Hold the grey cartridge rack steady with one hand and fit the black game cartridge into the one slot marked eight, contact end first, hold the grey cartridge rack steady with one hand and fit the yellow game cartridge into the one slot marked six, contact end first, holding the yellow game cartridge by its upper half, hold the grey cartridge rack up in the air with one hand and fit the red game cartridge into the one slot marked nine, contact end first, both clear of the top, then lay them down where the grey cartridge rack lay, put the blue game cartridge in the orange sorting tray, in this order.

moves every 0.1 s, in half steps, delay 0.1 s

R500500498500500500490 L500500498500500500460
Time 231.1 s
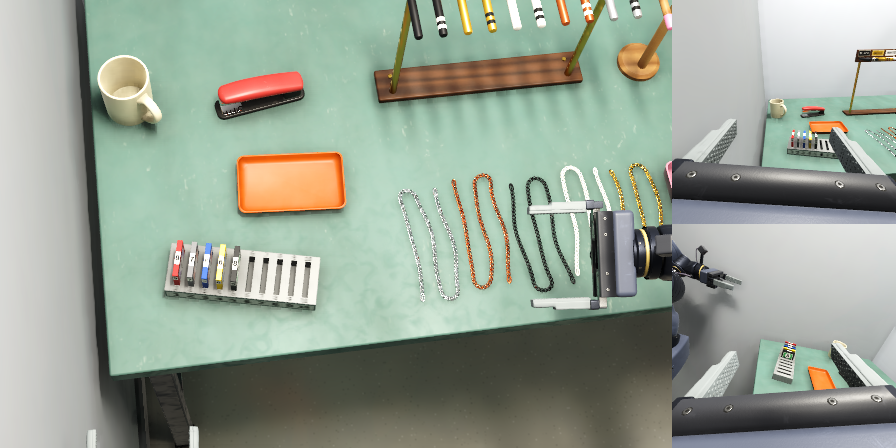C567 R580835381400507497495466594110e655780325 L458837323492507599599511507110e505772239

R494502500 L500504502500500500460
R482508503498502498500 L499508510498500500460
R462518506496502496500 L499520524492502498460
R439530510495504492500 L500534538488502497460
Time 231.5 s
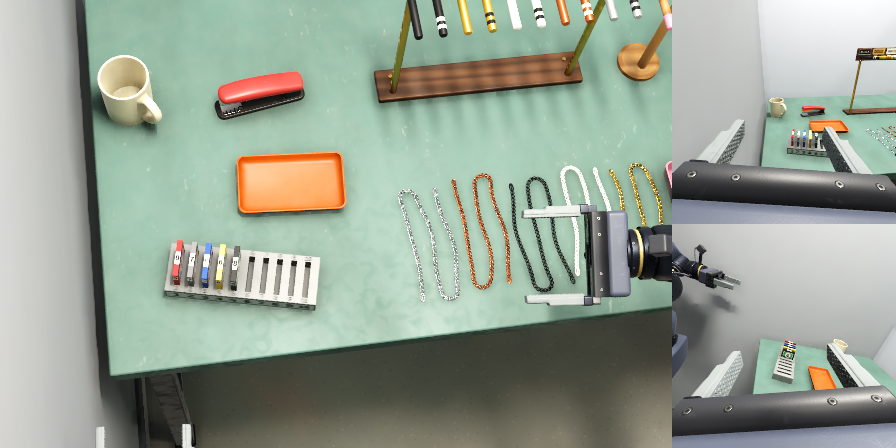C567 R577836382400508497495467594100e654781326 L458839325492509599599510507084e503773239

R421542513491506489500 L503546552482502497460
R413548513489506487500 L506552562478504495460
R411550515489506485500 L512554567474504494463
R409550516489508485500 L516554565470504494500
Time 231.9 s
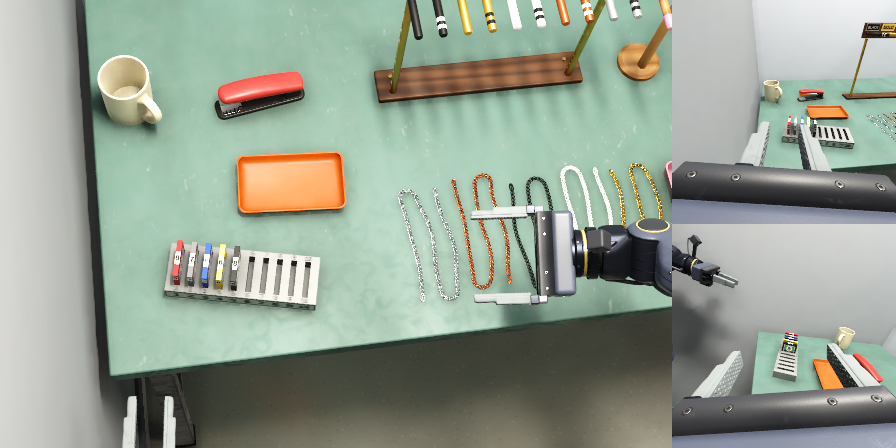C567 R563844384401514500496473596100e649783333 L459847335495520598600508503034e492771245

R411550515489510485500 L520550561468504496500
R413552513489508483500 L524546560470504496500
R411554515487508483500 L528544560470504496500
R413554515487510483500 L527542556470504496500
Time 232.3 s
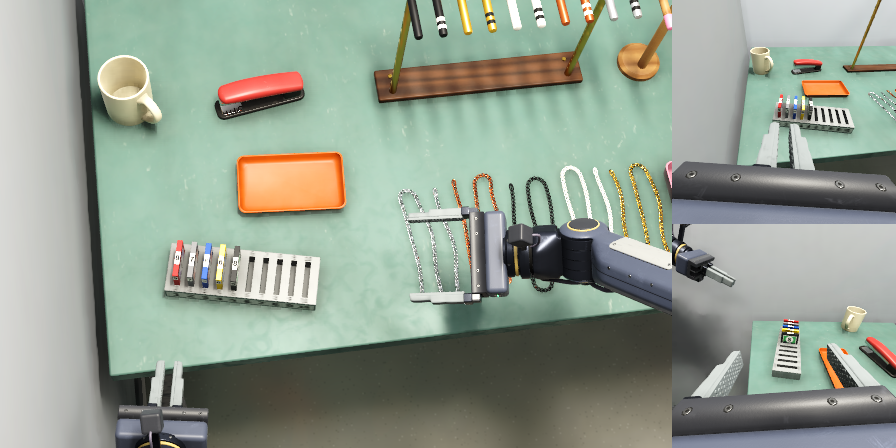C567 R541857388404527503498483599100e639787343 L464860351500544590600505498011e484767262

R415554513489510483500 L531540556470506496500
R415556513489508485500 L535538556470506496500
R415558513489508485500 L538536558474504498500
R415560513489508485500 L540536563480504499500
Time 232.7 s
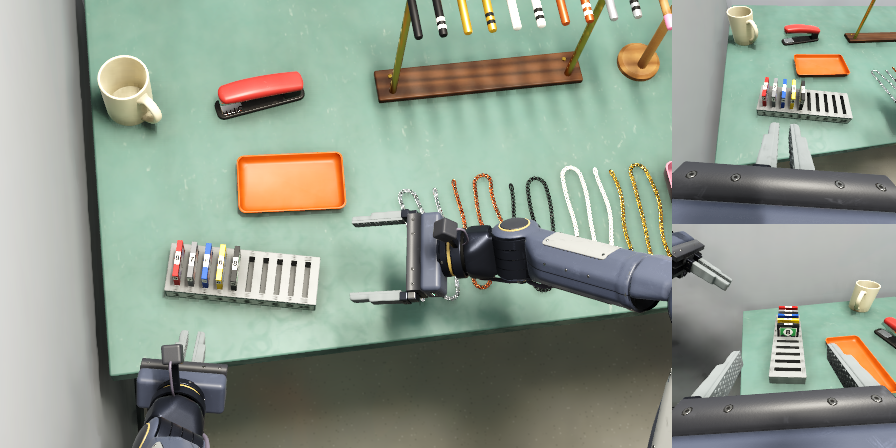C567 R524867391407537506502491600100e624793351 L469868362504561579600501494011e485763282

R421562513489508485500 L538536560488502499500
R425568511491508487500 L536536558
R439560508495506492500 L529530546
R454554505 L522528537
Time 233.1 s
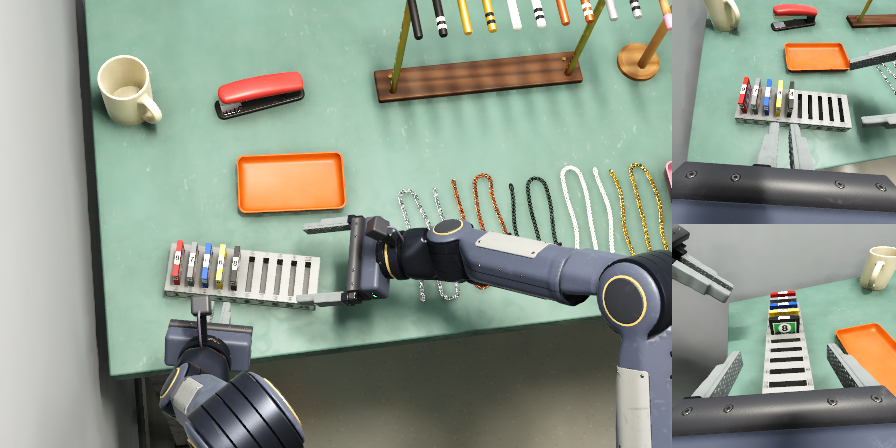C567 R505883394412547507507499600100e606801357 L478877377506569572600500492011e492764306

R472540504 L512520525
R484528499500500500500 L507514514
R494512500 L504506504
hold
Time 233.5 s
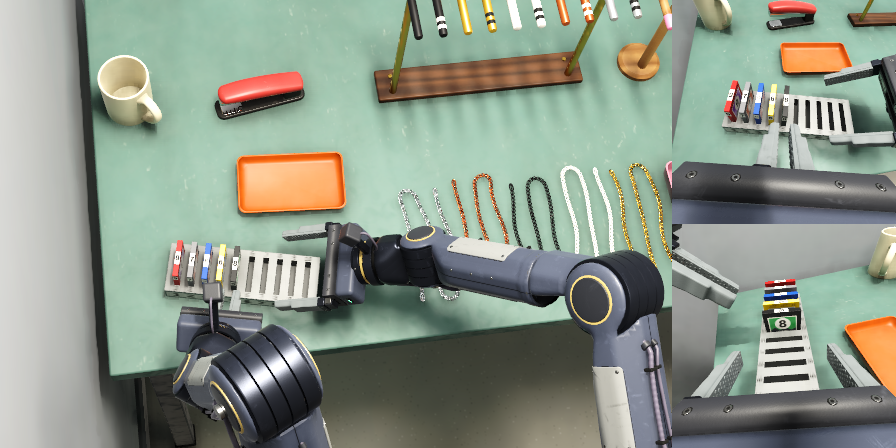C567 R499891395413549507508500600100e599809360 L480881382506568573600500492011e496767320

R502500498 L502498498
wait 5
R502496496 L502496498
hold
L502496496
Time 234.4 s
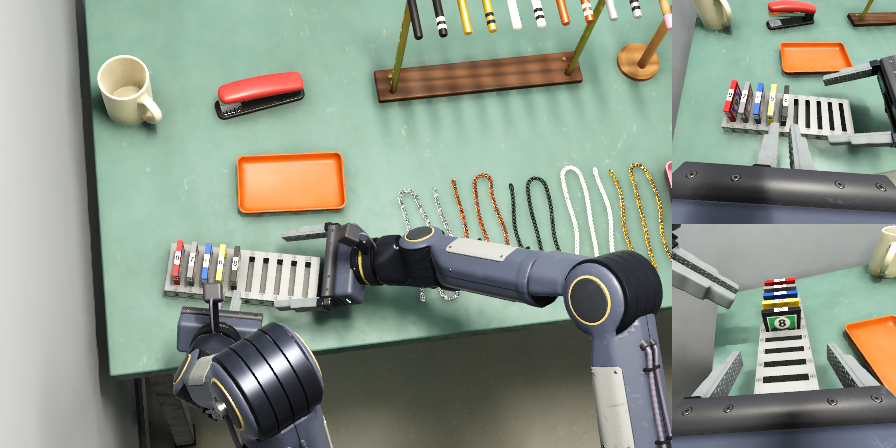C567 R499891395413549507508500600100e599810360 L480881382506568573600500492011e497768320

hold
R502498498 L502498498
R502500498
R498506500 L504502502
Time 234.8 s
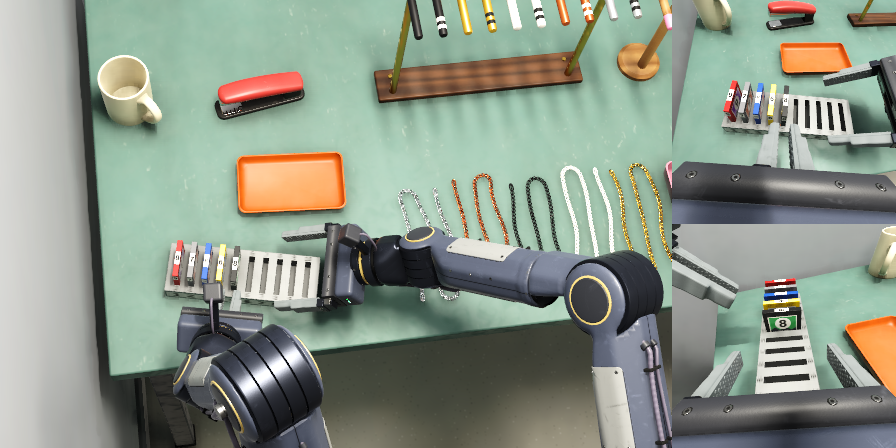C567 R499891395413549507508500600100e599809360 L481881382506568573600500492011e496767320

R494514500 L504506506
R490528501 L503512514
R490534501500502500500 L503514520
R492536500 L505516520502502500500
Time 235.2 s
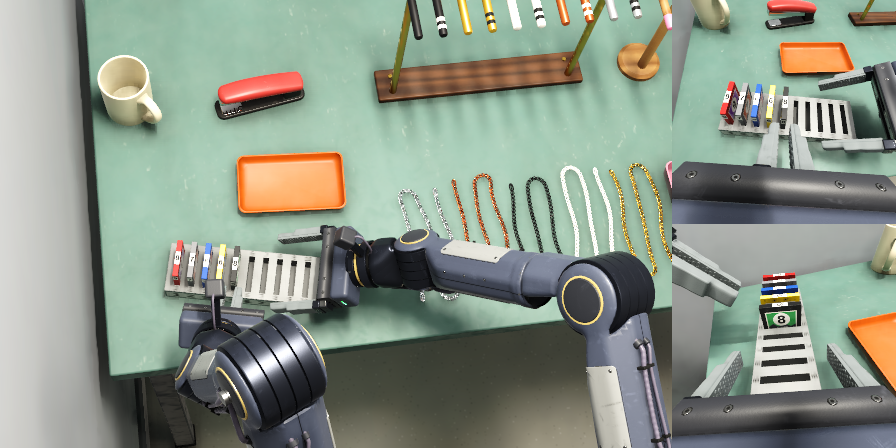C567 R497896396413549507508500600100e597813361 L481883385506568573600500492011e498769323

R496528500 L505514514
R500518500 L503508508
R502510498 L502504504
R502502498
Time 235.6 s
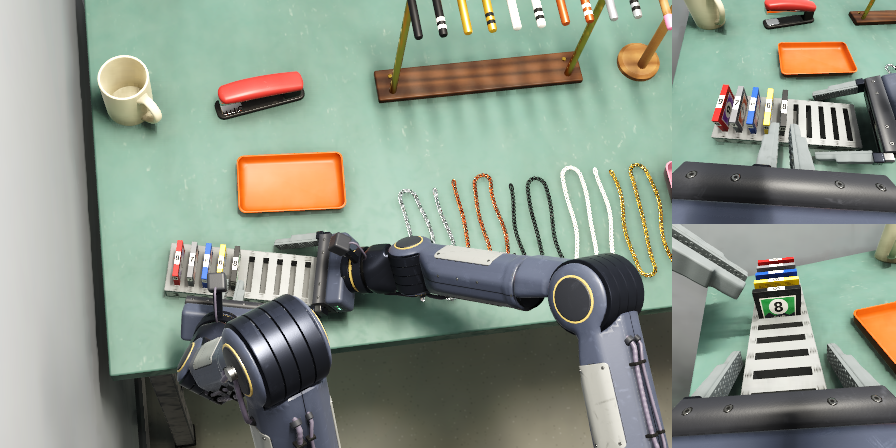C567 R496902396413549508509500600100e596818362 L481886388507568573600500491011e499772329

hold
hold
R502498498500500500460 L502500504
R502498498500500500460 L501506510500498500500
R502498498500500500460 L501514516
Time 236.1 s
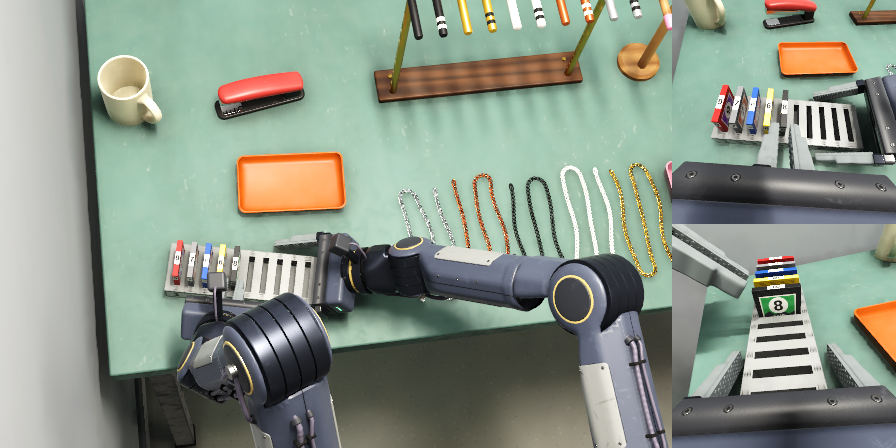C567 R496902396413549508509500600100e596819363 L481887388507568573600500491011e499773330

R502498498500500502460 L503518520
R502498498502500502460 L503516518
R500498498502500500490 L503510512
R500500498500500500490 L502506506e509510517
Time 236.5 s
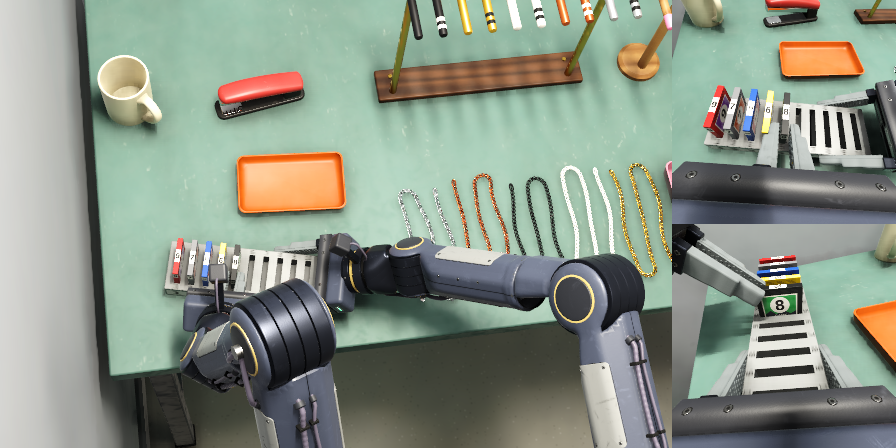C567 R496902396413548508509500600078e597819363 L482890393506568573600500492011e500776336

R502500498500500502490
hold
R502498498
hold
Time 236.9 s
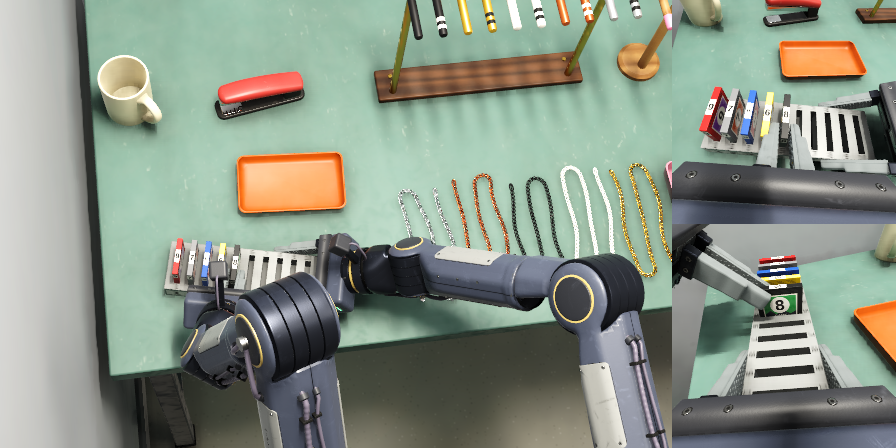C567 R496902396413549508509500600077e596819363 L481891394506568573600500492011e501778338

hold
hold
hold
L502498498500500500489
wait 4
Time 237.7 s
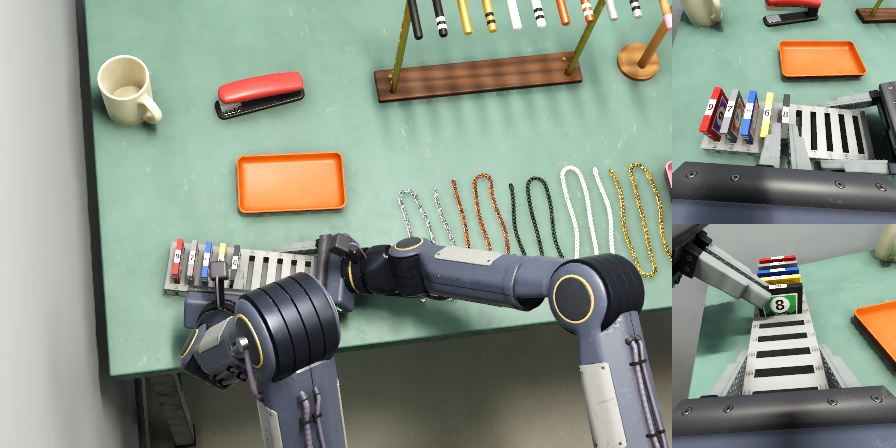C567 R496902396413549508509500600077e596819363 L482891394506568573600500492007e501778338

hold
L502492498
R502500498 L502482498
L502470496
L502458496
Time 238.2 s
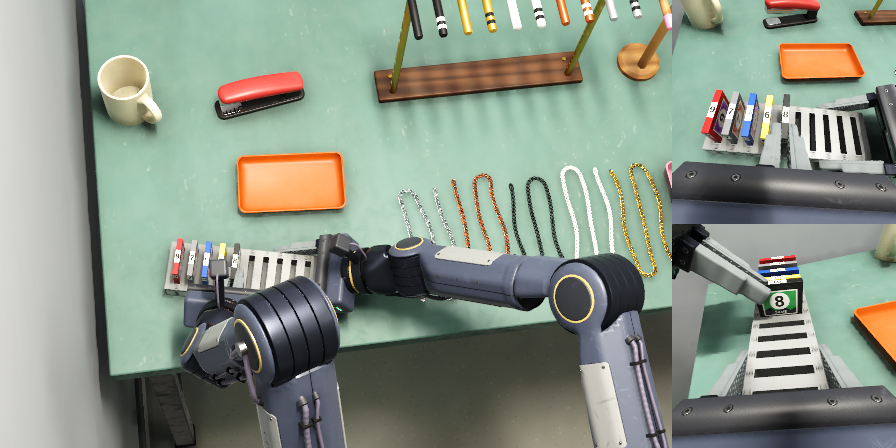C567 R496902396413549508509500600077e596819363 L482889394506568573600500492007e501776336

L508456497
L520464497
L538478496498500498500
L556490495496500494500
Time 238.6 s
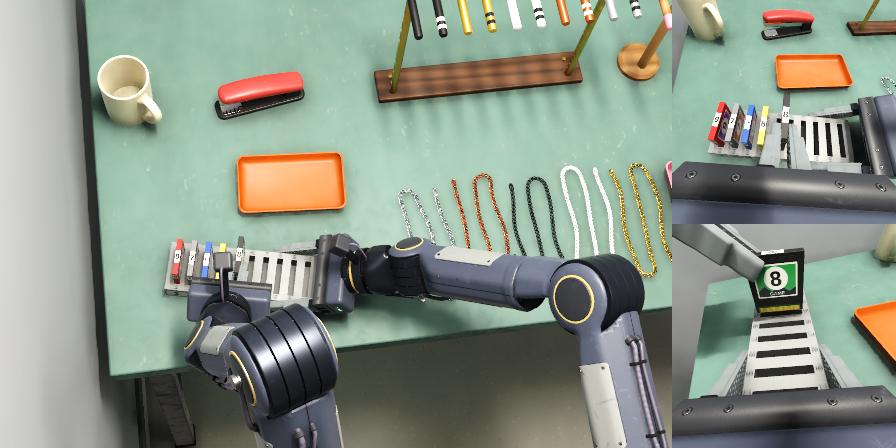C567 R496902396413549508509500600077e596819363 L484881393506568573600500492007e501770326

L558498496493500490500
L550504495493500490500
L536508496495500492500
L520514497
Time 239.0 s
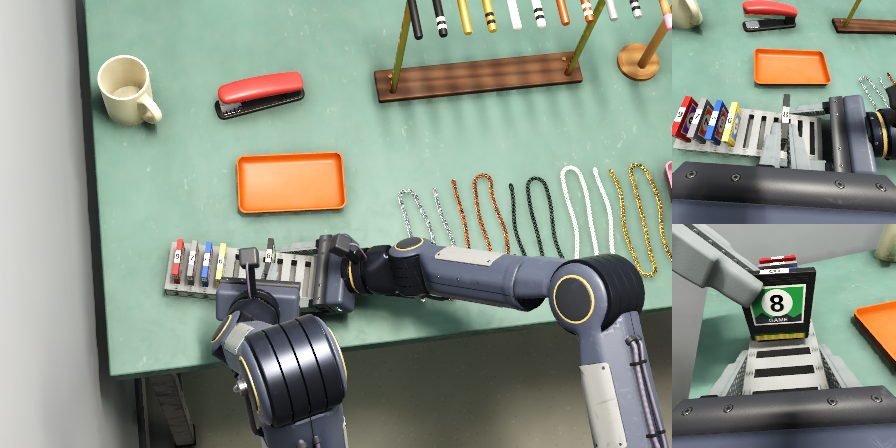C567 R496902396413549508509500600077e596819363 L495881392511571570599493492007e503768323

L508512498
hold
hold
hold
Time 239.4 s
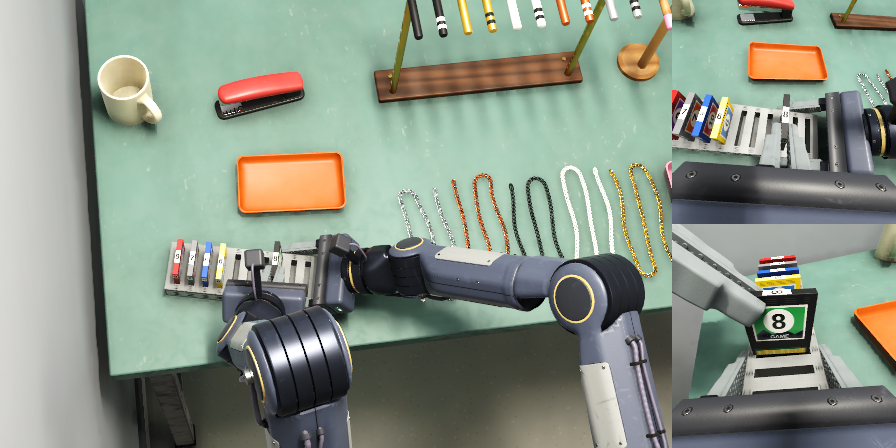C567 R496902396413549508509500600077e596819363 L497884392511571569599492492007e504769326

L502500498
L502504500500502500500
L500504502
L500502502
L502504498504500504500
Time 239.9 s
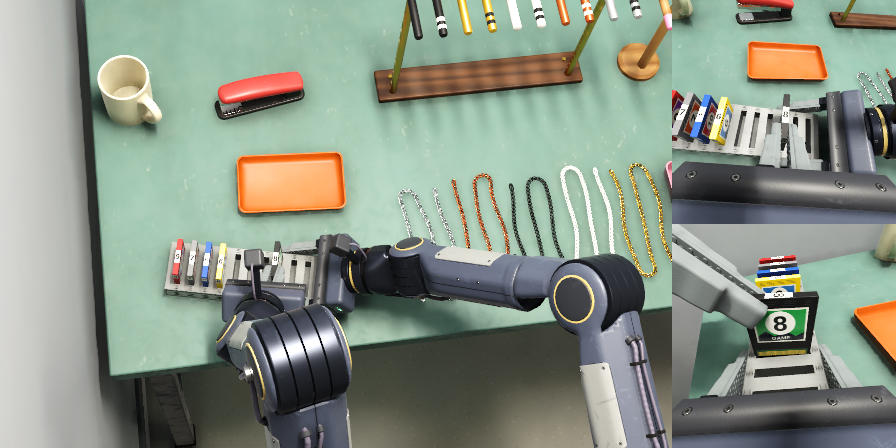C567 R496902396413549508509500600077e596819363 L497884393512571569599492492007e504770327

L506508494505500508500
L508512495507500510500
L506512494507500510500
L504516494505500508500
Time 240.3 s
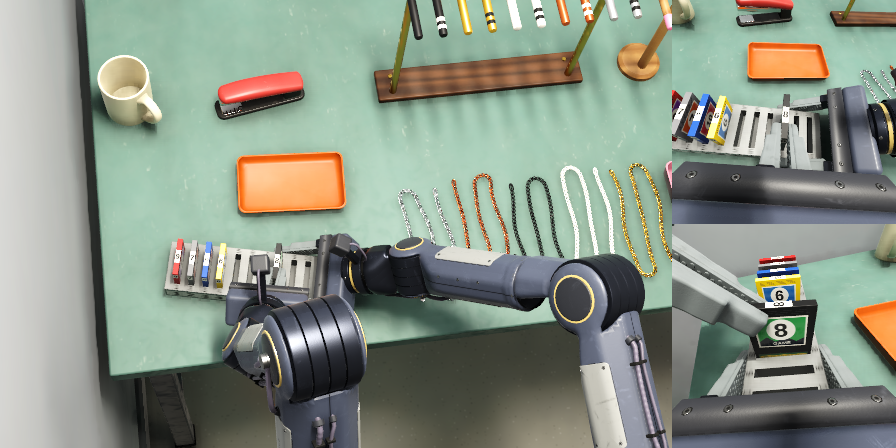C567 R496902396413549508509500600077e596819363 L497886393509569572600496491007e509772331

L502518496
L500516498
L500512498
L502506498
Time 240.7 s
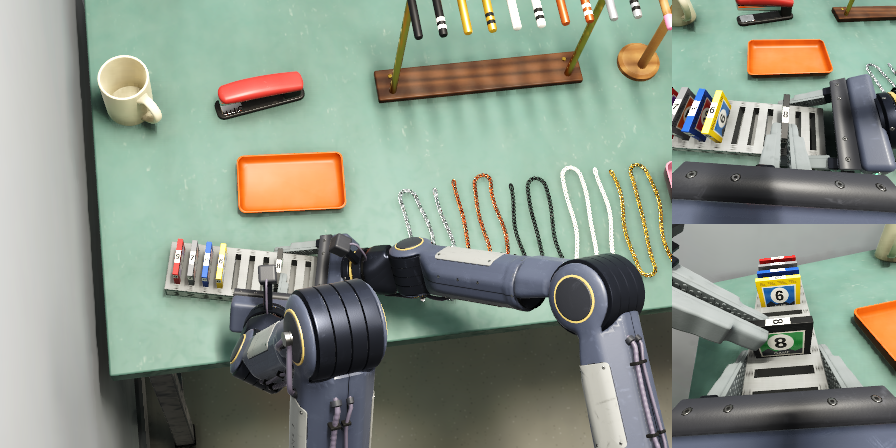C567 R496902396413549508509500600077e596819363 L498890392506568573600500491007e514775337

hold
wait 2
L500498498500500500510
L500498498500498500505
hold
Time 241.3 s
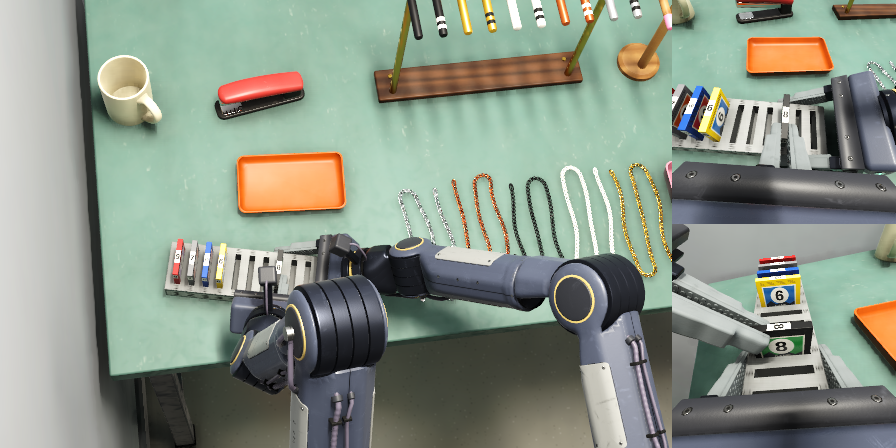C567 R496902396413549508509500600077e596819363 L498891392507568573600500491007e514776338

L502498498500500500500
L502496496
L501490490
L499482480
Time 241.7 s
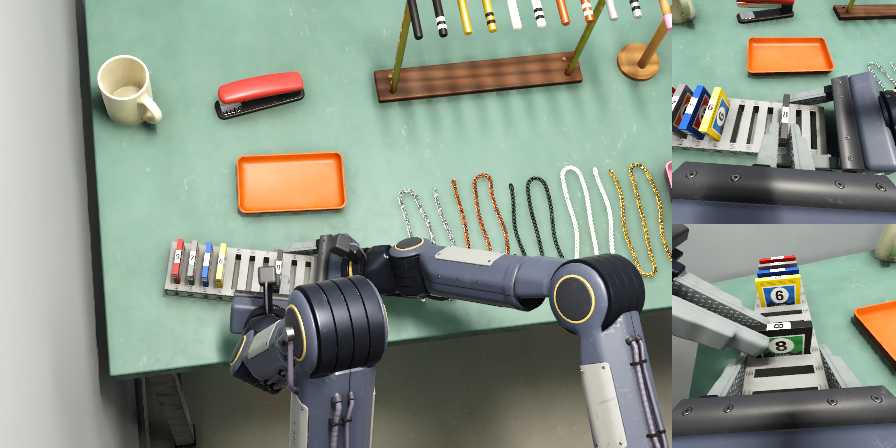C567 R496902396413549508509500600077e596819363 L498891392506568573600500492012e514776337

L500474472
L492472469
L478472471
L455478481
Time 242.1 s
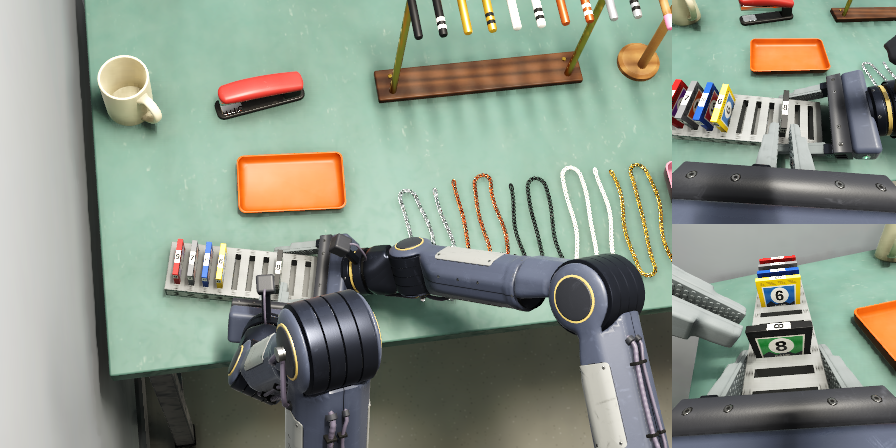C567 R496902396413549508509500600077e596819363 L497886387506568573600500492012e511771331

L428486494
L417496507
R500500500 L423504513e463518516
L449508515
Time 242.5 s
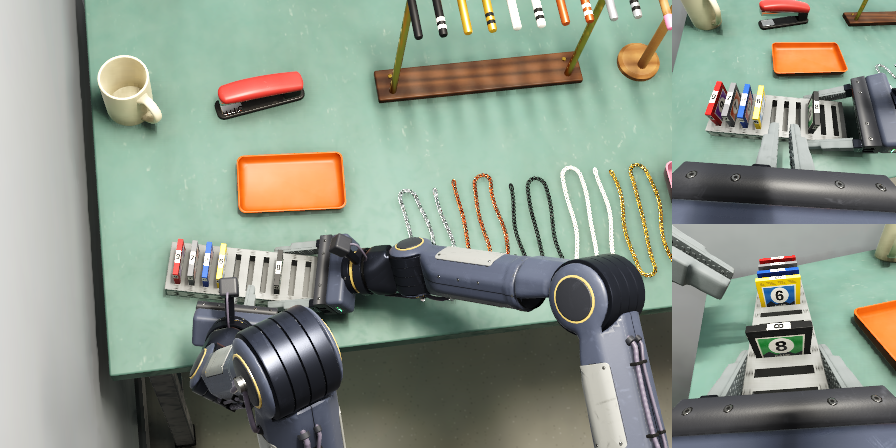C567 R496902396413549508509500600077e597819363 L483884385506568573600500492012e500770326

L475512514
L495510512
L502504506
hold
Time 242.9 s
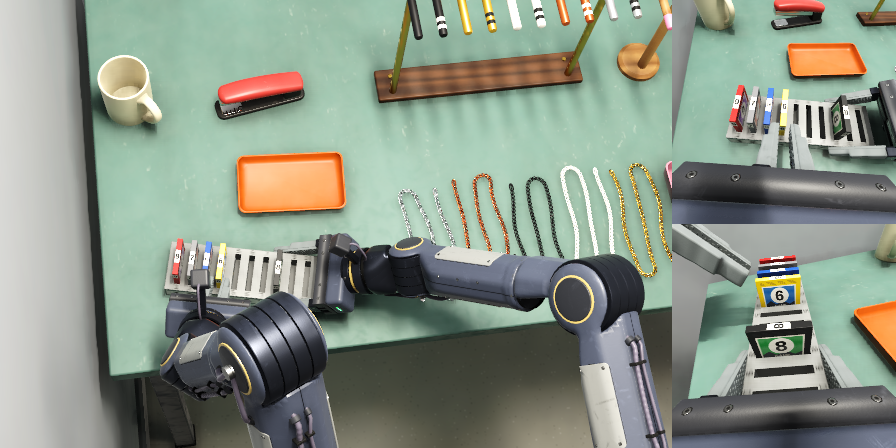C567 R496902396413549508509500600077e596819363 L476886389506568573600500491012e498773331

hold
L500502502
L500506508502502502500
L501514514
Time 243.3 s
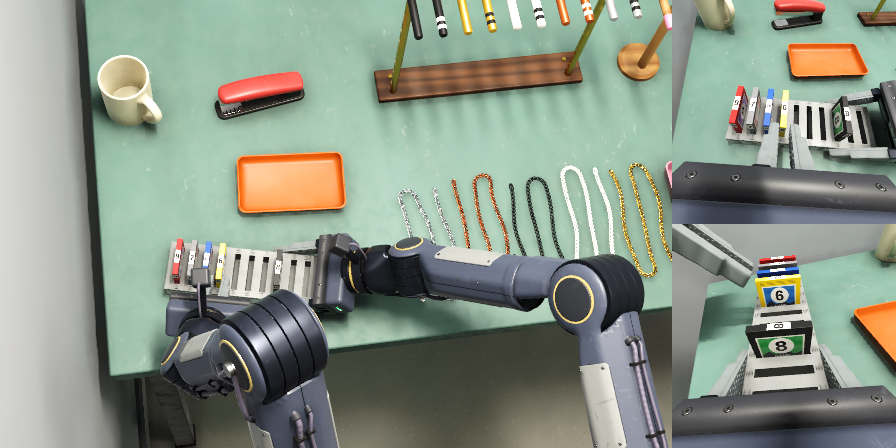C567 R496902396413549508509500600077e596819363 L476887389506568573600500492012e498774332

L503516520
L503516518500500500500
L503512512
L504506506
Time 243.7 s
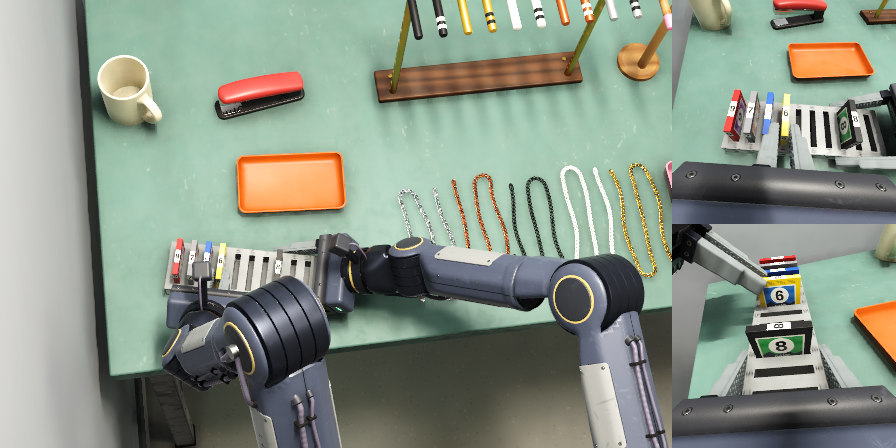C567 R496902396413549508509500600077e596819363 L476890393507568573600501491012e499778337

L502500502
hold
hold
hold
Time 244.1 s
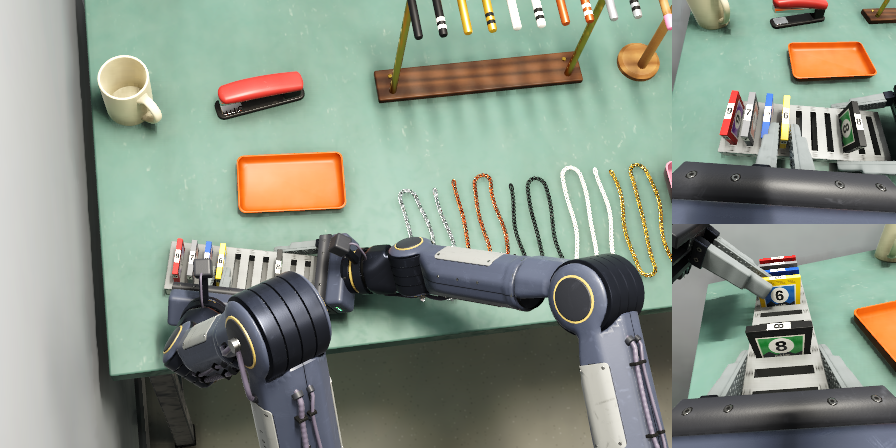C567 R496902396413549508509500600077e596819363 L476891394507568573600501491012e499779338

L502498498500500500488
hold
hold
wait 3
L500494498
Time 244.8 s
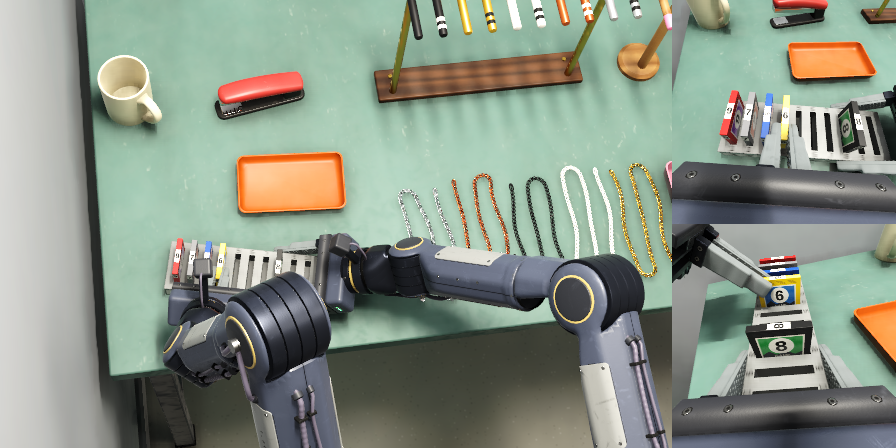C567 R496902396413549508509500600077e596819363 L476891394507568573600500491007e499779338

L500484498
L500470498
L502456498
L506456496
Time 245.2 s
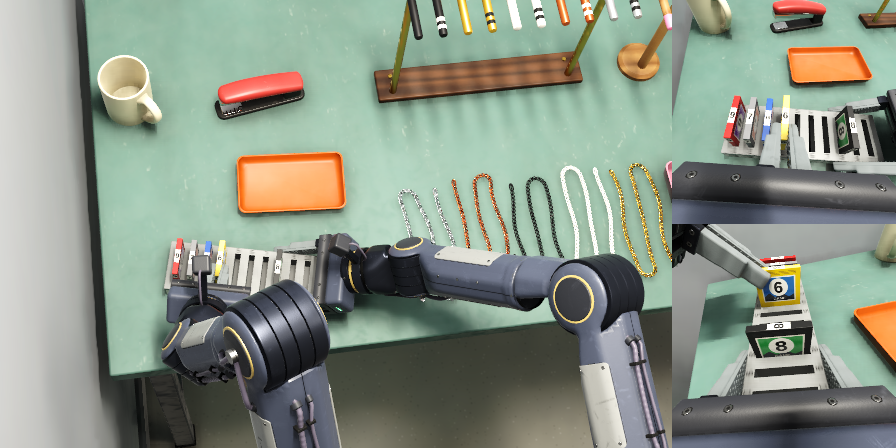C567 R496902396413549508509500600077e596819363 L476887394507568573600500491007e499776335

L516464497
L528478498498500498500
L538488496494500494500
L540498496493500490500
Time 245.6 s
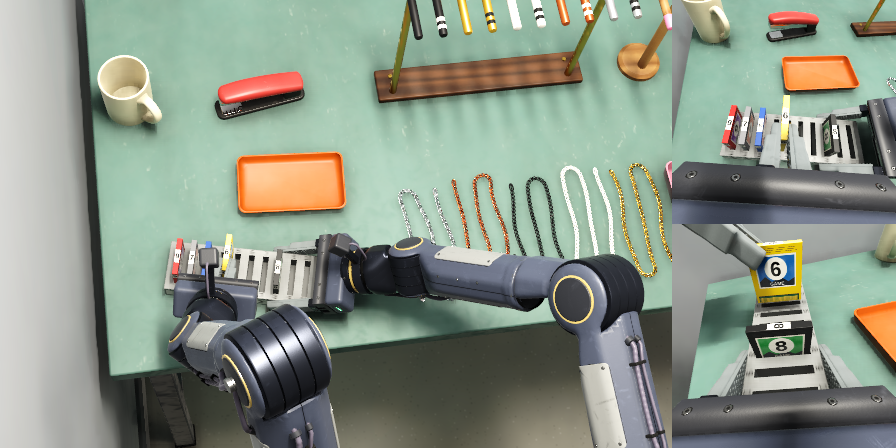C567 R496902396413549508509500600077e596819363 L480881394507568573600499491007e499770326

L532506498493500490500
L522512499495500492500
L512512499
L506508498
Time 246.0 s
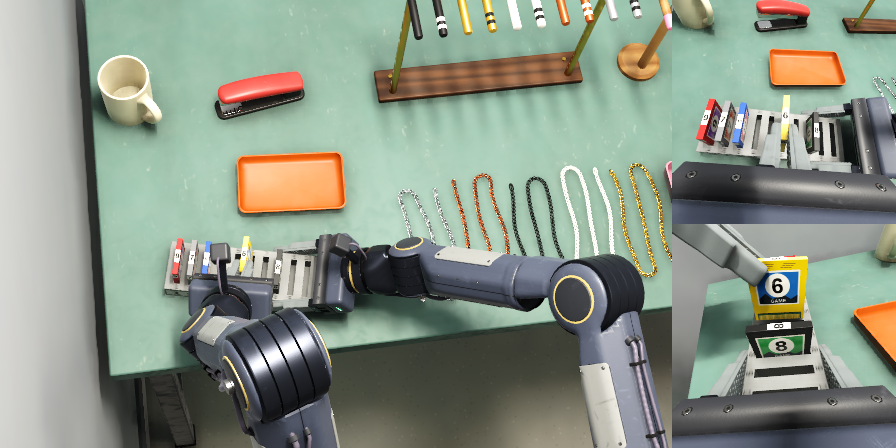C567 R496902396413549508509500600077e596819363 L486883394512571569599492491007e499770325

hold
L502500498
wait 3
L502500498
L502504498500500498500
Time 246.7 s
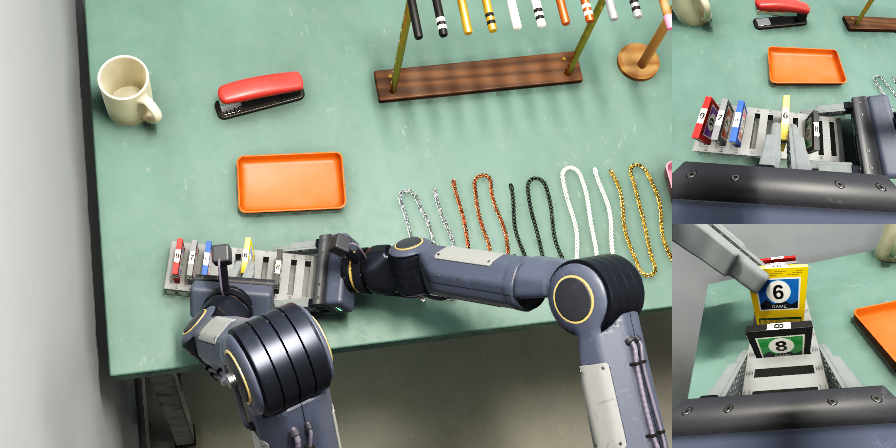C567 R496902396413549508509500600077e596819363 L486884394512571569599492491007e499771327

L500504500
L500502502502500500500
L502504498504500504500
L506508494505500508500
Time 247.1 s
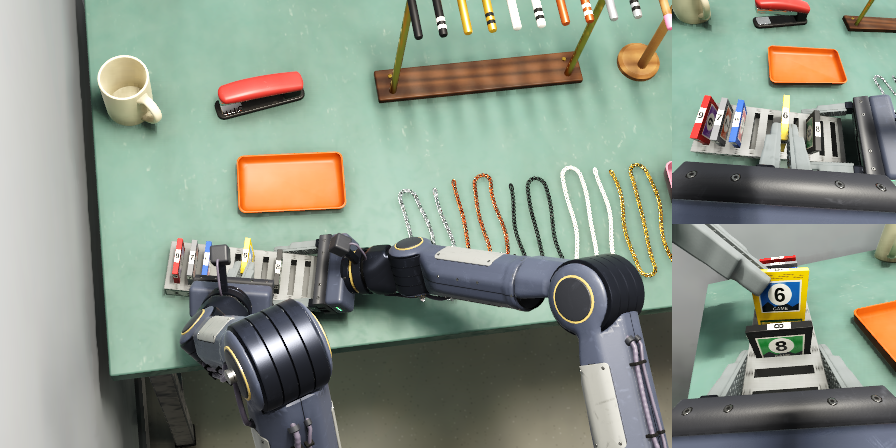C567 R496902396413549508509500600077e596819363 L486885394512571570599491491007e499772328

L508510495507498512500
L508512495509498513500
L504516494
L500518496
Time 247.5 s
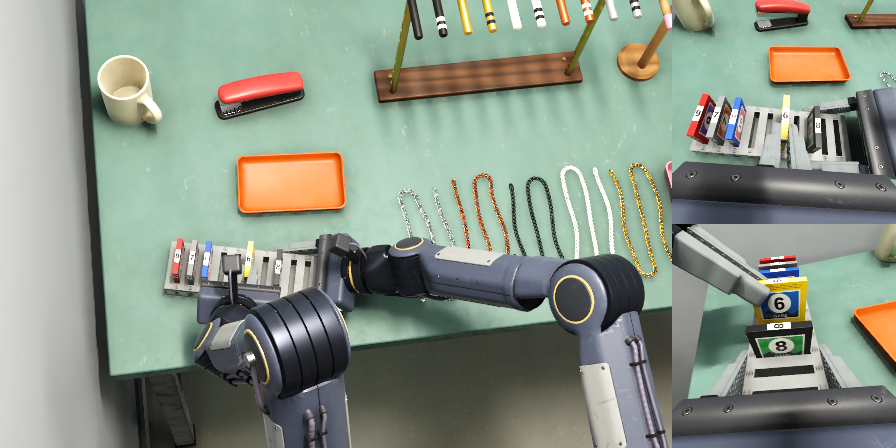C567 R496902396413549508509500600077e596819363 L487887394507569572600498492007e505774333

L500516498
L502512498
L502506498
hold
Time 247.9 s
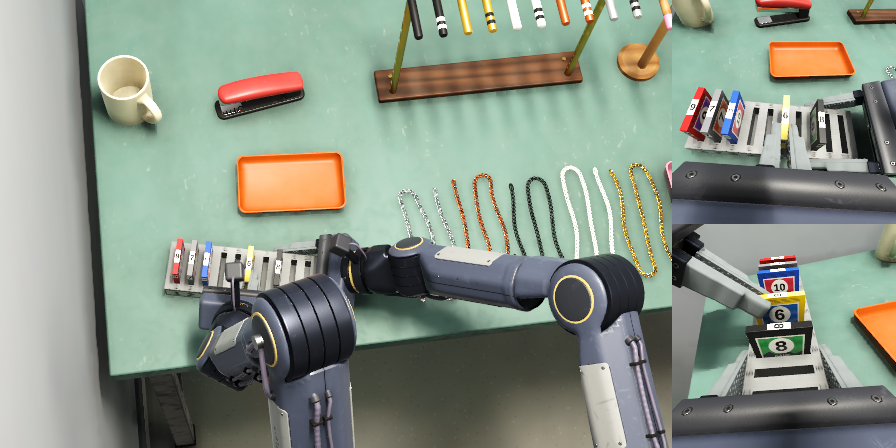C567 R496902396413549508509500600077e596819363 L487891393506567574600500492007e506777338

hold
L502500498500500500510
L502500498500500500505
hold
hold
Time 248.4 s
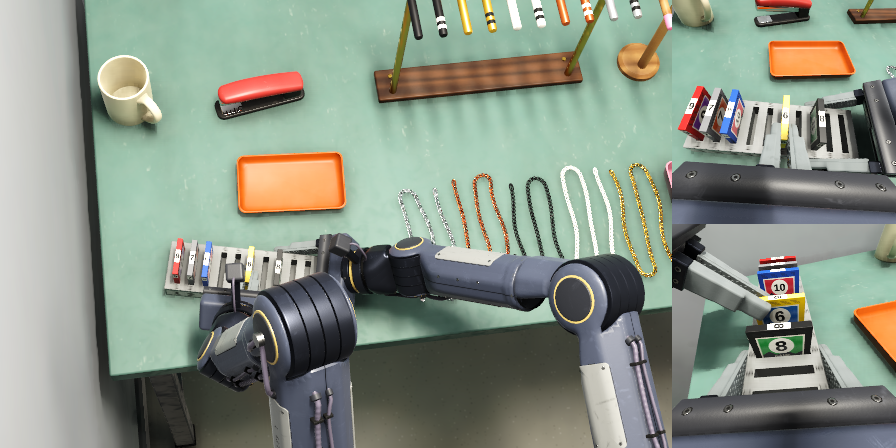C567 R496902396413549508509500600077e596819363 L487891393506567574600500492007e506777338

hold
hold
L500494496
L501488490
L499482480
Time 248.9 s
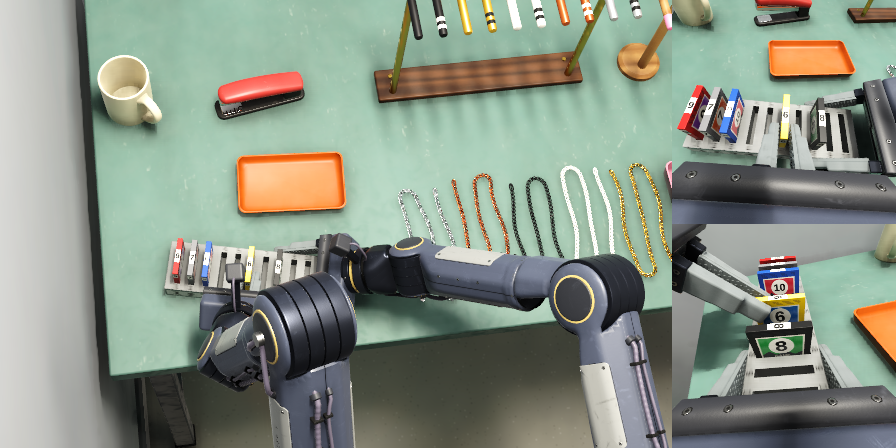C567 R496902396413549508509500600077e597819363 L487891393506567574600500492012e506777338

L500476472
R502496498 L498468470
R502486498 L492460473
R502472500 L477456483502500500500e477470443
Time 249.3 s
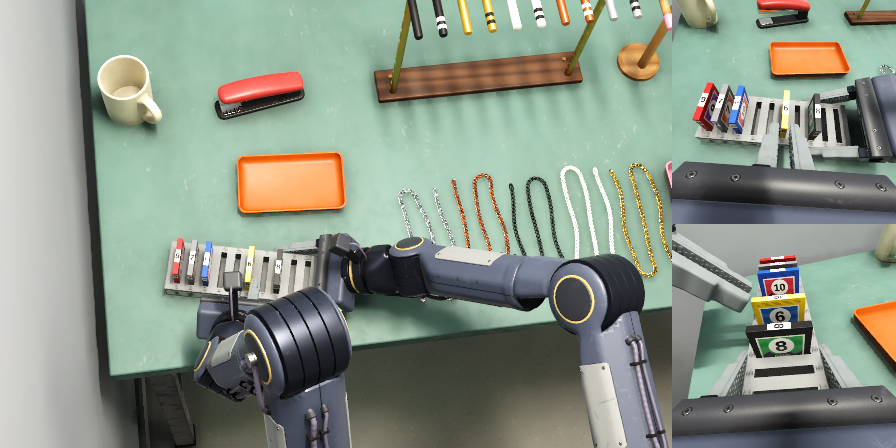C567 R496902396413549508509500600077e597819363 L486886388506567574600500492012e504772331

R502458504500498500500 L456452493506500500500e471476448
R503454510500496500500 L443452507508498500500
R505448516500494502500 L433448516512496501500
R507450516500494502500 L433450518514496499500
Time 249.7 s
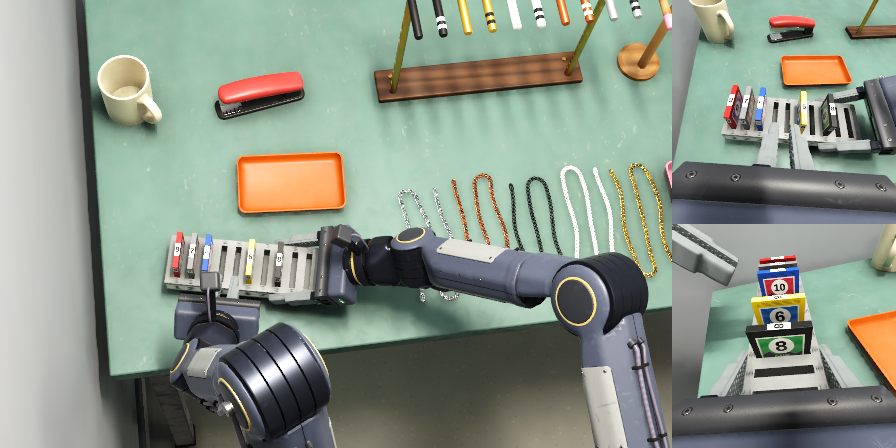C567 R496895397413549507508500600077e596813360 L478877387506565576600500492012e497767319

R505452516502496502500 L439456514512496499500
R503462512 L453466513506496500500
R504468506500498502500 L467478516
R504476502 L479488519
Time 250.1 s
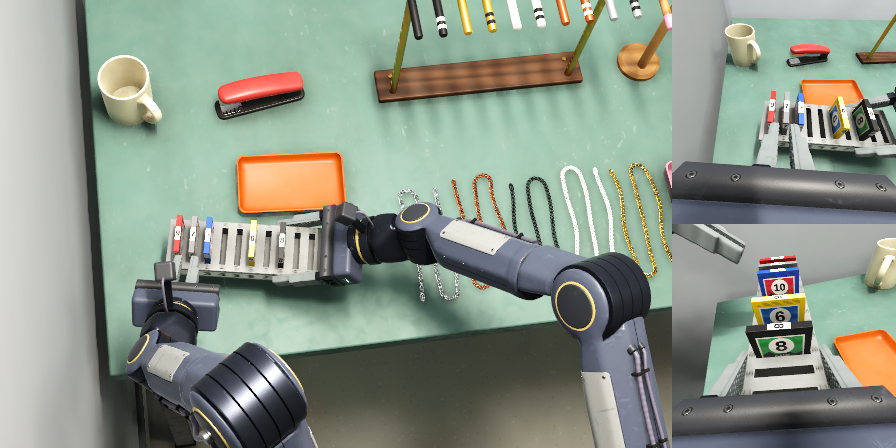C567 R497886401413549504504500600077e594808358 L465868391504559581600500495012e492766314

R502480502 L491494515
R502488500 L500496508
L502496502502500500500
hold
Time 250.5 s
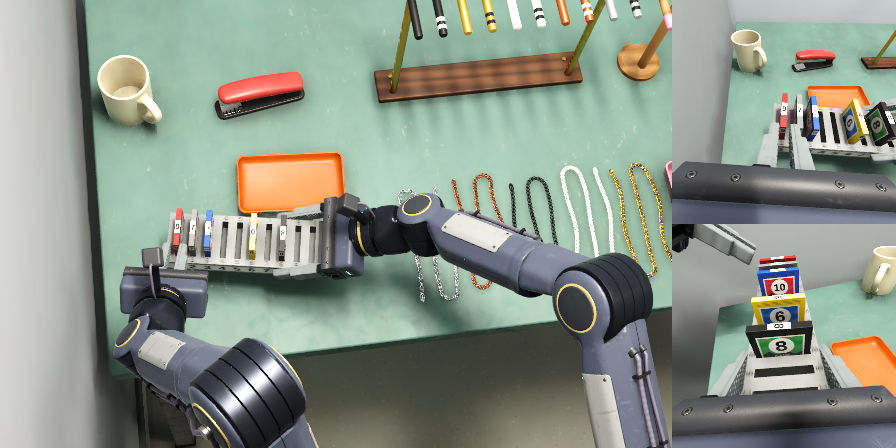C567 R498882401413549503504500600077e594806357 L462866394504559581600500495012e492767316

hold
hold
L502504502500498500500
L503510508
L503514516
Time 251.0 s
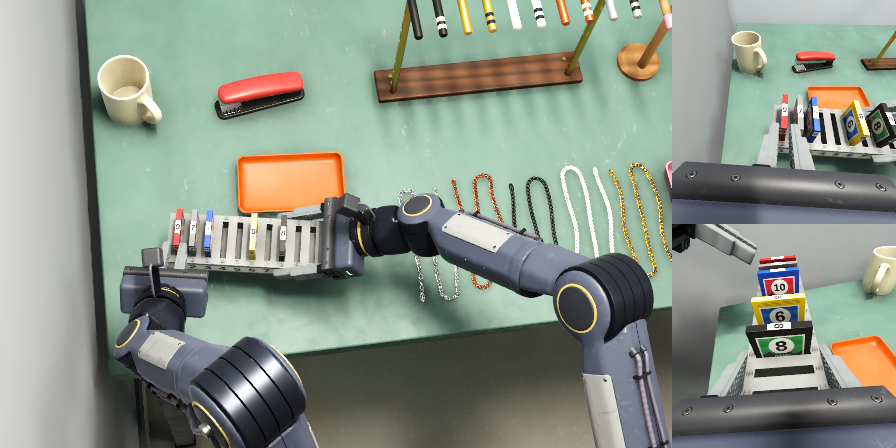C567 R498882401413549503504500600077e594806357 L462866394503558581600500495012e492767317

L503514520
L501512520
L501510514
hold
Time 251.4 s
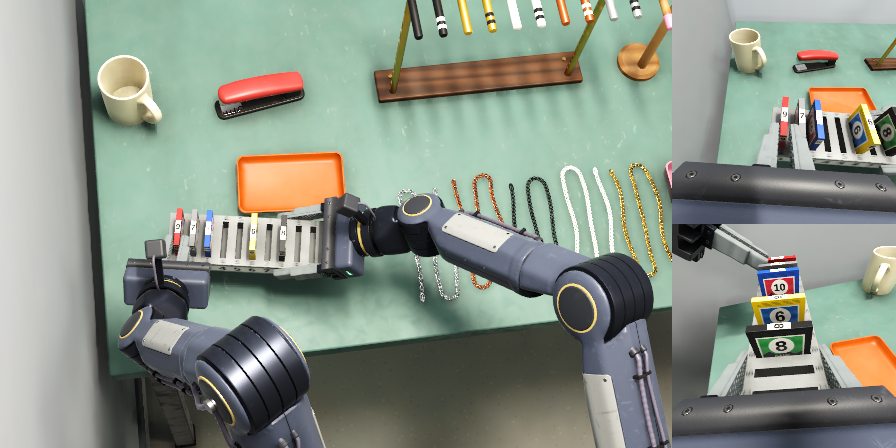C567 R498882401413549503504500600077e594806357 L462870399503559581600500496012e493770323

L502500500
hold
hold
L502496498500500502488
hold
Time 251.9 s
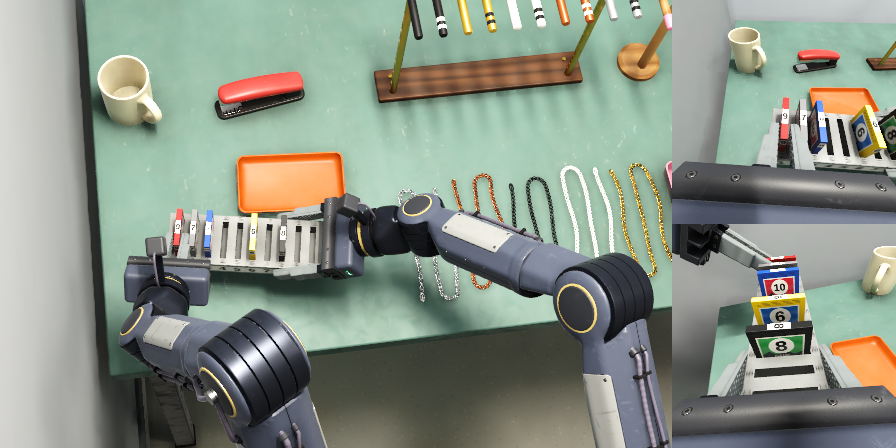C567 R498882401413549503504500600077e594806357 L462871400503559581600500496012e493771325

L502498498
hold
hold
hold
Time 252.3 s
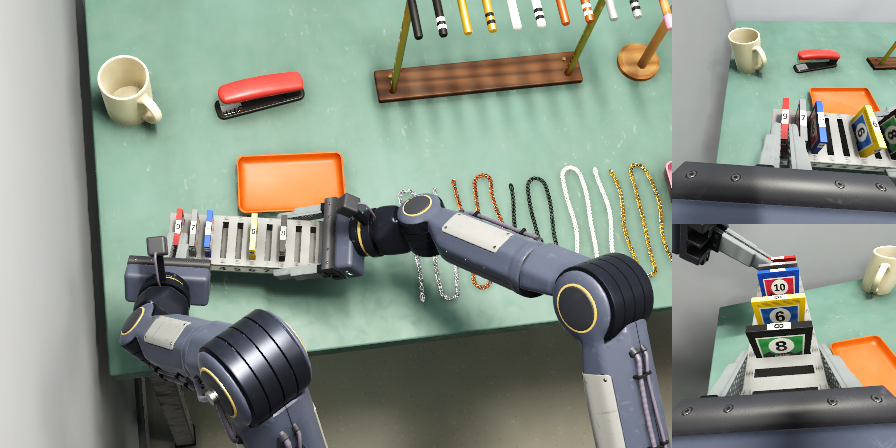C567 R498882401413549503504500600077e594806357 L462871400503559581600501496007e494771325

L502492498
L502482498
L502470498
L502456498
